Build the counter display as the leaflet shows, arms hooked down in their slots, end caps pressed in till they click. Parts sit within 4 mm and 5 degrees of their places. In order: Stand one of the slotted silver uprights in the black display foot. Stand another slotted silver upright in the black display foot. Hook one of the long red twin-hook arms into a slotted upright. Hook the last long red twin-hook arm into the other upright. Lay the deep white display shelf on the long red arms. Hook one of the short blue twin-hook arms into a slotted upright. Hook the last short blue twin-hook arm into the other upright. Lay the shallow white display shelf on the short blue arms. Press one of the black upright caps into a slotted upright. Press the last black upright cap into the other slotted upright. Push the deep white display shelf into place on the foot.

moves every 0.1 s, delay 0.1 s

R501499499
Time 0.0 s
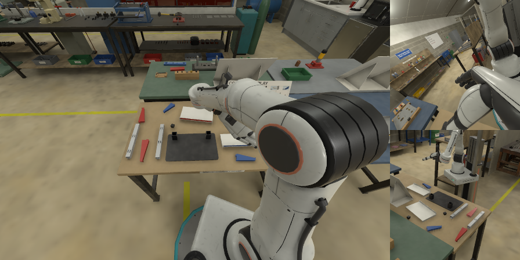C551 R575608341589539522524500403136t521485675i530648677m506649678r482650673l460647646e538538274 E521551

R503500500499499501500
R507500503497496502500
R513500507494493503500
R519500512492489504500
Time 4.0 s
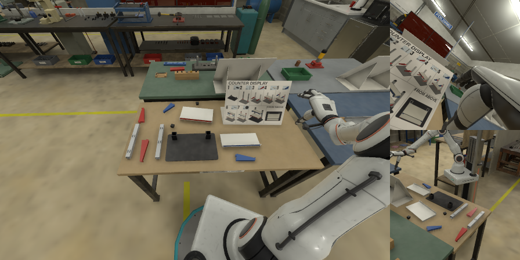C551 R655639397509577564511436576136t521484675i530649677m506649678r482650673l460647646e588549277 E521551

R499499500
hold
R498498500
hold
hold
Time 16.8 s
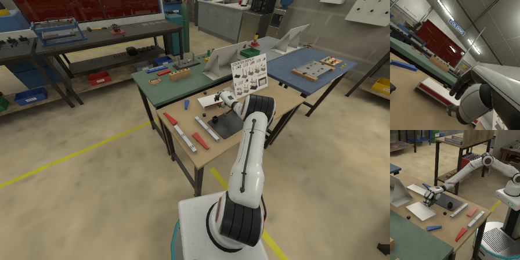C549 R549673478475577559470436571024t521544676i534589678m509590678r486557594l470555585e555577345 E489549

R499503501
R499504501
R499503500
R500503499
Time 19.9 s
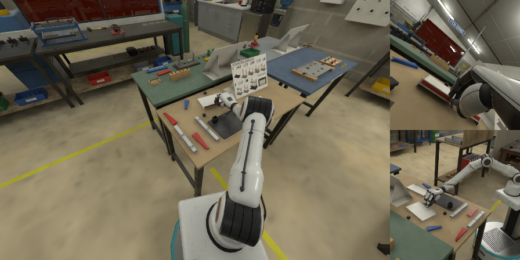C549 R549676479475577559471436571000t522561674i535580678m510580677r486559581l469559573e555580346 E489549

R499502499
hold
Rr499502499
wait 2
R499501499
R499500499
R499497499
R499493498
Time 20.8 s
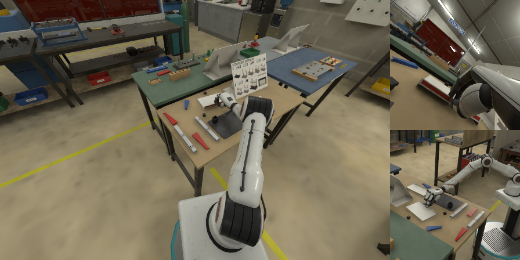C549 R549676479475577559470436571000t522561674i535580678m510580677r485561580l469559572e555579346 E489549

R497488498501501500500
R496483498502503500500
R493481497503505501500
R491483496504506501500
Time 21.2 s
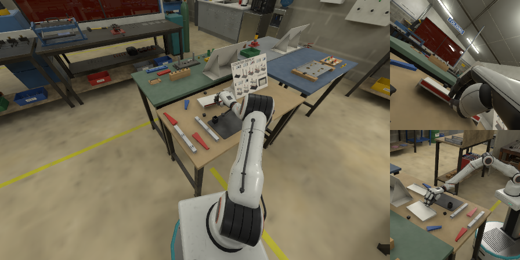C549 R548671478478576561474435572000t522561674i535580678m510581678r485561580l469559572e552574344 E489549

R487483494504508501500t504529487m497481489
R485486493504510502500m497482490
R484496492502511501500t504526487i496486494m499488494
R485500492502512500500t500490504i500504502m502506503r500499503l501499503
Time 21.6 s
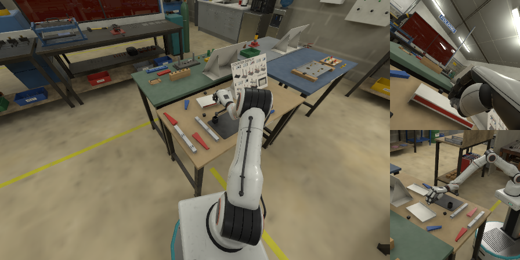C549 R543665476486573567485431571000t521566673i534575676m507575675r485561580l469559572e546567342 E489549

R488500493501509500500t500494504i500500502m501501503r501496514l501496512
R495501496500504500500i500498501
Ri500496500m500497501r500498509
Rt501507498i499496499m500497499r500500502
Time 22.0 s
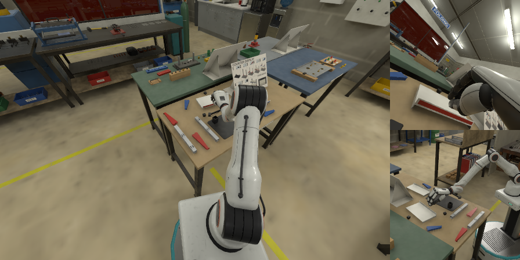C549 R540665475491572569491431571000t521559677i534575678m509576678r486557593l470555584e542565341 E489549

Rt503522492i497489496m499491495r500501497l501501498
R500499499t503525490i497488495m499489494r500500496l501501496
Rt502520492i498490496m500492496l501501497
R501498499500499500500t502510495i499496498m500497498l501500499
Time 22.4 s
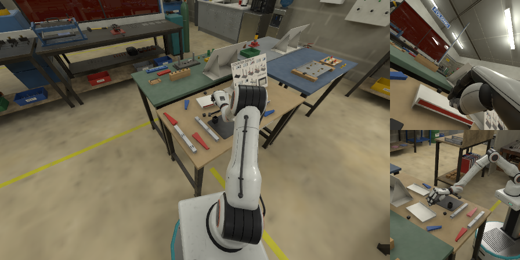C549 R540665475491572569491431571000t521563676i534574678m509574677r486557590l470556581e542565341 E489549

R503498500500497500500t500494499i501507500m500507500r500500502l500500502
R505497501499495500500t500482500i501516501m500515501r500500503
R507498501498493500500t499481502m500514502r500500503l500500503
R510497502498490499500i500509500
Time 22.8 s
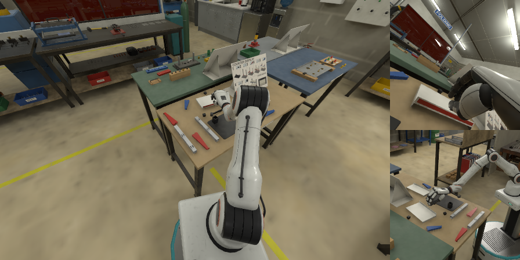C549 R542665475487573567486432572018t521548676i535588679m509588678r486557593l470556583e545565341 E489549

R511499502498489499500l500499502
R511500502498490500500t501499500
R510501501498491500500i499499500
R508500500498494499500
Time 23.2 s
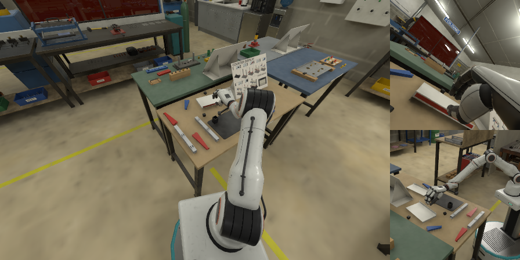C549 R546665476478576562474434571024t521544676i534590678m508590678r486557593l470555585e551570342 E489549

R506500499499496499500
R502499499
hold
hold
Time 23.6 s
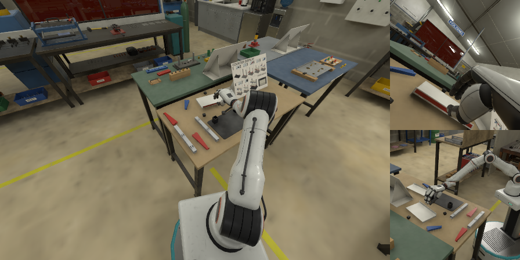C549 R547666476476576560471435571024t521544676i533589678m508590678r486557593l470555585e552571342 E489549

R500500500
R500502500
R499503500
R499503501499500501500
R499503501
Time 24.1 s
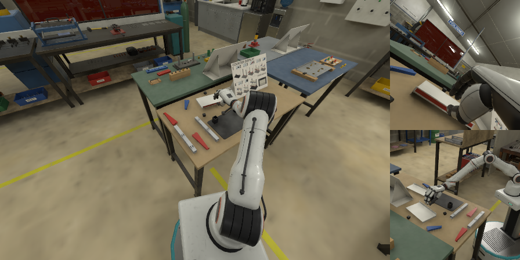C549 R547667477476576560471436571024t521544676i533589678m508590678r486557593l470555585e553572343 E489549

R500504501500499500500
R499504500
R499504500
R499504500
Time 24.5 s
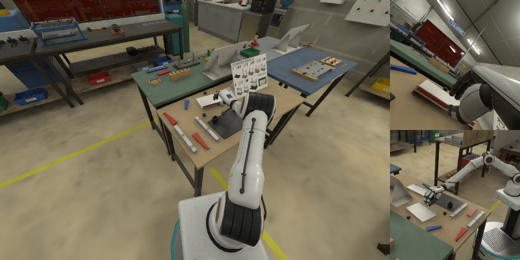C549 R547669477475577559471436571024t521544676i533589678m508590678r486557593l470555585e553574344 E489549

R499504501
R499503501
R499503501
R499504500
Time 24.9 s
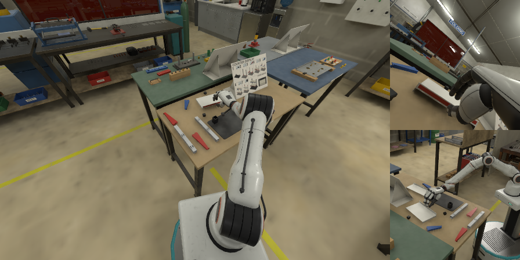C549 R546671478475577559471436571024t521544676i533589678m508590678r486557593l470555585e553576345 E489549

R499505500
R499504500
R499504501
R499503501
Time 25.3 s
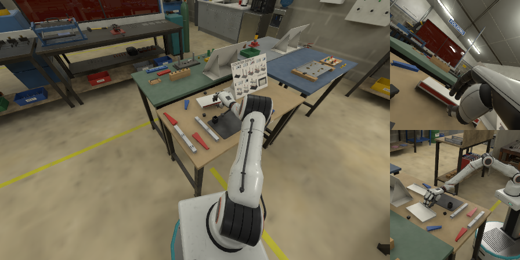C549 R546674479475577559471436571024t521544676i533589678m508590678r486557593l470555585e553578346 E489549

R500503500
R500501499
hold
hold
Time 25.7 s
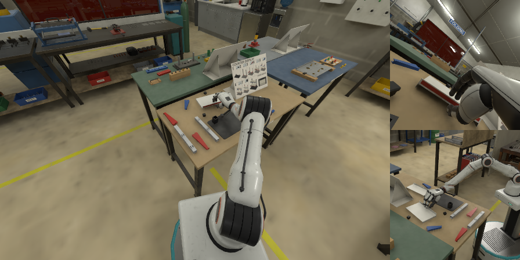C549 R546675479475577559471436571024t521544676i533589678m508590678r486557593l470555585e553579346 E489549

R499500499t500501500i500499500m500499500
R500502499t500506499i500497499m500496499r500500499l500501499
R500502499t500502500i500498500m500497500r500500501l500501500
R500502499t500503500i500496500m500495500
Rt500502500m500496500l501500500
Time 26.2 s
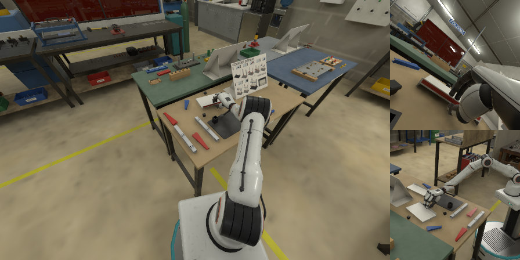C549 R546676479475577559471436571017t521548676i533587678m508586678r486557594l469556585e553580346 E489549

R499501499t500502501i500496500
Rt500502500m500498499r500500499
R500500499t501509497i499495498m500494497r500500496l500500497
Rt501516494i499492497m500491496l500500496
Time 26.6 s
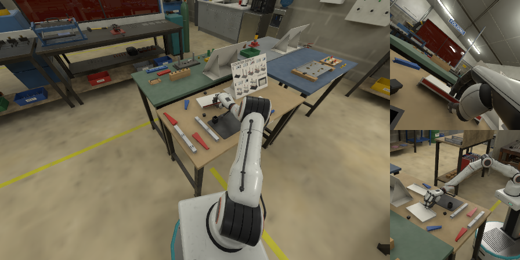C549 R546677479475577559471436571009t522552676i533583678m508583677r486557594l470556584e553580347 E489549

Rt502524490i498487495m499487494r500500496l501500496
Rt503527488i497485494m499485493r500500496l501501496
Rt503524489r500500496
Ri497484494m499484492r499501496l500501497
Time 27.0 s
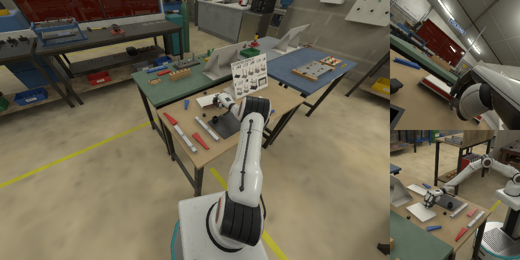C549 R546677479475577559470436571000t522561673i533580677m508580677r487557588l470557579e553580346 E489549

Rt503523490i497483494m499483492r499501496l500501497
Rr500501496l500501497
Rr500501496l500501497
hold
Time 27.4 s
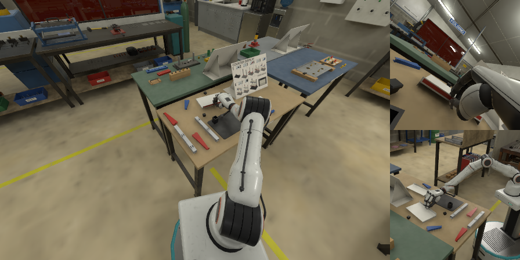C549 R546677479475577559470436571000t522561673i532579677m509579677r486558583l470558575e553580346 E489549

Rr499502498l500501498
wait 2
R500498499m499483491r500502499
R500497499
R500496499
R500494499
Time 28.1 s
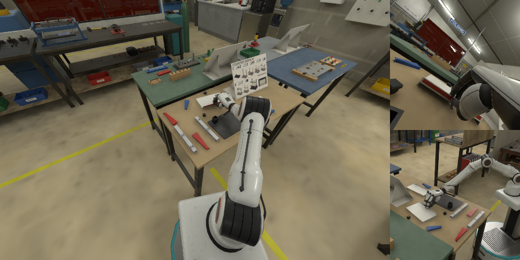C549 R546677479475577558470436571000t522560673i532579677m509579677r486561580l469559572e553580346 E489549

R500492499
R500490499
R500490499
R500491499
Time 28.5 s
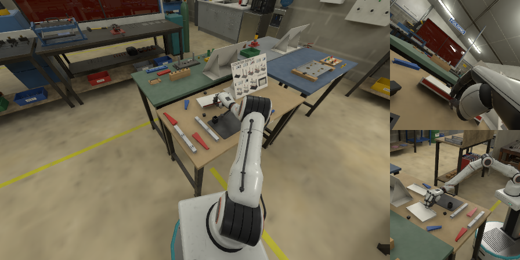C549 R546675479475577558470437571000t522560673i532579677m509579677r486561580l469559572e553578346 E489549

R500490499
R500491499
R500493499502500501500
hold
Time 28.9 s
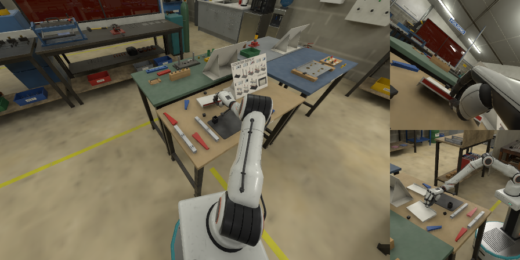C549 R546673479475577558470437572000t522560673i532580678m509579677r486561580l469559572e553577345 E489549

hold
R498497499502502500500
R497496498503503500500t503523490i498482492m498483490
R494494498503504501500
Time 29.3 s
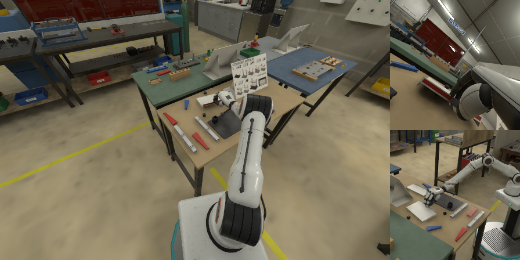C549 R546672479476577559472436571000t522560673i532580678m509579677r486561580l469559572e552576345 E489549

R493493499502505501500
R490493499502507501500
R489493497502509501500
R488494495502510501500
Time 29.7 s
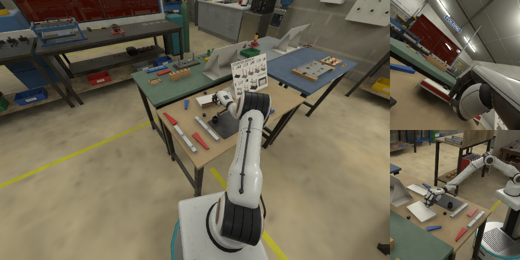C549 R543671479481576562479435573000t522560673i534579677m508580678r486561580l469559572e547572344 E489549

R488495495501511500500
R487496494501512500500t503522491i496484493m500481489
R486496494501512500500
R486496494501512500500
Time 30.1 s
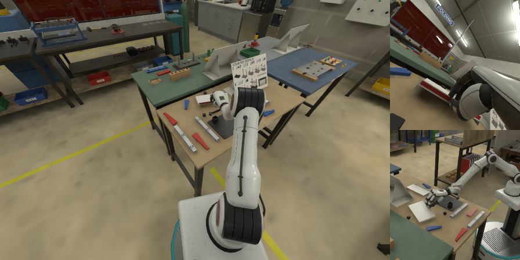C549 R538670477492576565492435575000t522560673i534579677m509579678r486561580l469559572e539566342 E489549

R487497494501511500500
R487497494501511500500
R487496495501511500500
R487497496501512500500
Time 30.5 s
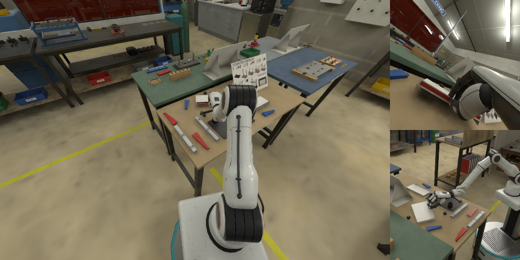C549 R534670475503576565506435576000t522560673i534579677m510579678r486561580l469559572e531564341 E489549

R488498496501512500500
R487498495502511499500
R487497496502511499500
R486497496501512499500
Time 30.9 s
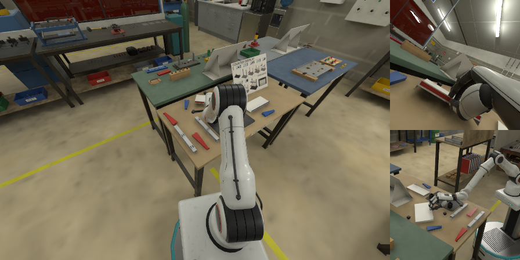C549 R529670474514576563519435574000t522560673i534579677m510579678r486561580l469559572e523564341 E489549

R486497496501512499500t504522491m497481488
R487499496502512499500
R488500496502512499500
R488500496501511499500
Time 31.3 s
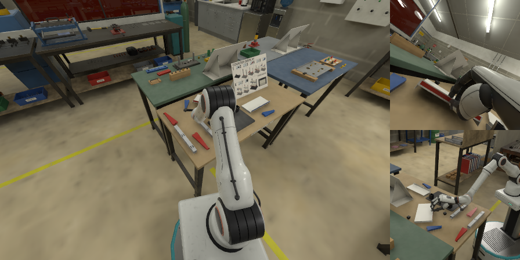C549 R525671472525577559532436569000t522559673i534579677m506579677r486561580l469559572e514566341 E489549

R489499495501510499500
R491500495501508499500
R492500496500506499500
R495499497500504500500
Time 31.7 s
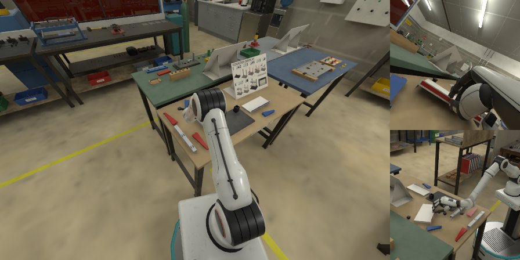C549 R521672470533577555542436565000t522559673i534579677m506579677r486561580l469559572e508569342 E489549

R496499497500503500500
Rt504523491i496483492m502482489
hold
R501498499501500499500
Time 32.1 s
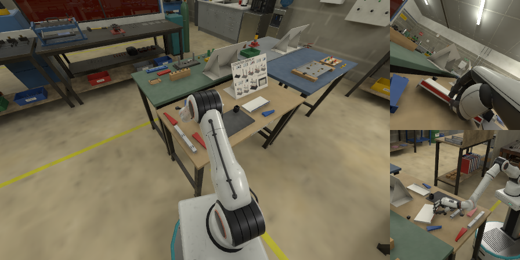C549 R520672470534578553544437564000t523558674i533578677m509578677r486561580l469559572e507570342 E489549

hold
Rt502526489i498490497m499493498
R501504500499500499500t502527488
R501504500t498493504i501506503m500507506r500496514l501496512
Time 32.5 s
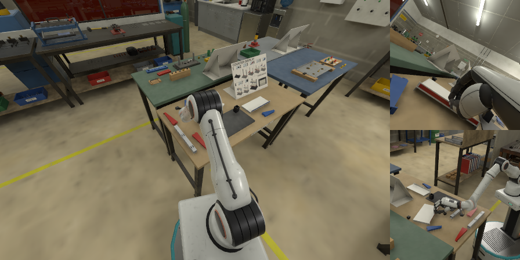C549 R520672470535577553543436563000t523562673i533574676m509571673r486561580l469559572e507570342 E489549

R501502498t498496503i501501502m500507505
R501498499t498498503i501499502
Rt499497501i500496501
Rt501506498i499498499m500496499r500500499l501500500
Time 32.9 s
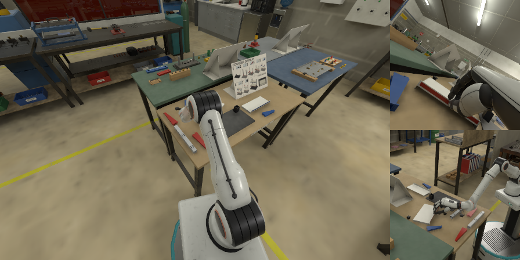C549 R520672470536577553543436564000t521557677i534576679m509577678r486557593l470555584e507570342 E489549

Ri499499498r500501498l501501498
Rt501508498i500499499m500495499r500501497
R501500500t500505498
Rt500499500i500503500m500503500r500499500
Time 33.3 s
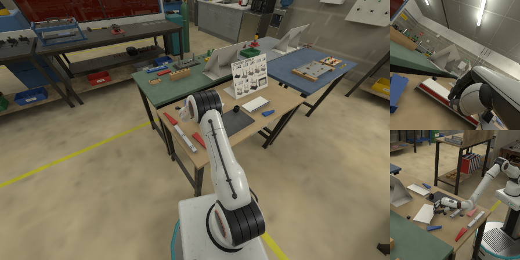C549 R520672470536577553543436564000t521560676i534575678m509574678r486558591l470556582e507570342 E489549

Rt500489500i501512501m500511500r500499502l500499502
Rt500484501i502517502m500514500r500500503
Rt500486500i500510500m500511500r500500502
Rt500493500l500500501
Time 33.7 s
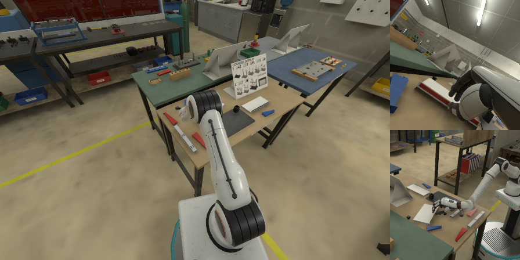C549 R520672470536577553543436564022t521546676i535590679m509588678r486557593l470555584e507570342 E489549

hold
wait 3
R500498499
hold
R500497499
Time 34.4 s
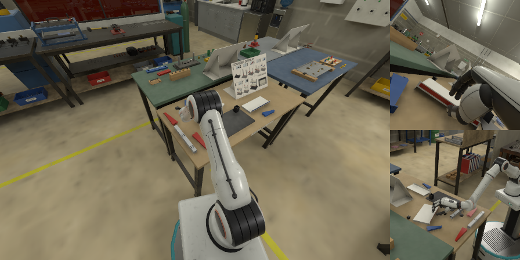C549 R520672470536577553543436564024t521543676i534589678m509589678r486557594l470555585e507570342 E489549

R501497499
R501497499
hold
hold
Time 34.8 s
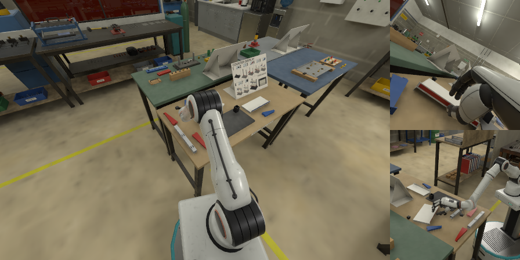C549 R520671470536577553543436564024t521543676i534589678m509589678r486557594l470555585e507570342 E489549

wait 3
R501499500
hold
hold
R500495498t500499500i500502500m500502500
R500491497t500493500i500507500m500507500
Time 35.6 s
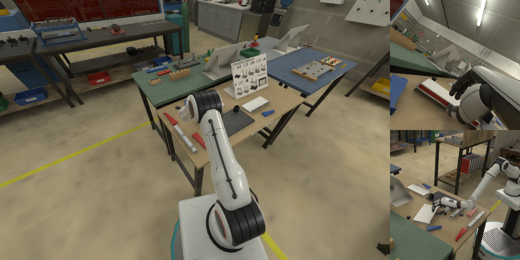C549 R520671470536577553543436564024t521543676i534589678m509589678r486557594l470555585e507569342 E489549

R499487495
R498485491499501501500
R498484485497503502500t500499500
R499486478494505504500
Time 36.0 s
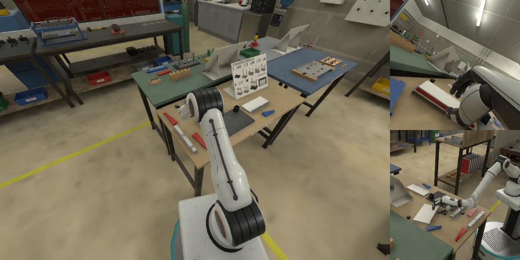C549 R519666467535578552544437564038t521537676i534596678m509596678r486557594l470555585e507564338 E489549

R501491472491507505500
R502496467489508506500
R502499463488509507500
R502500461488510508500
